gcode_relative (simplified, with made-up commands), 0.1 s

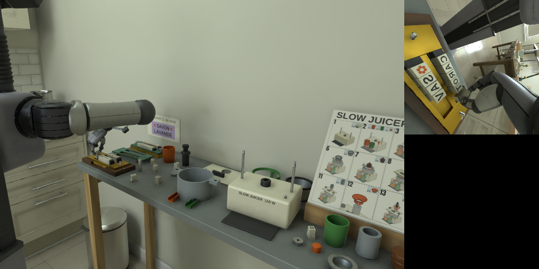R 444 17 899, 28 28 -92, -93 33 -18, 6, tips 13 26 104, 13 52 105, 6 37 53, -8 36 47. Base. Camera -530 -792 1331, 91 30 -28, 32 -95 2

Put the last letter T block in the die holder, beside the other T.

G91 G1 X-1.0 Y-2.9 Z0.0 A0.1 B0.1 C0.5 S0.0
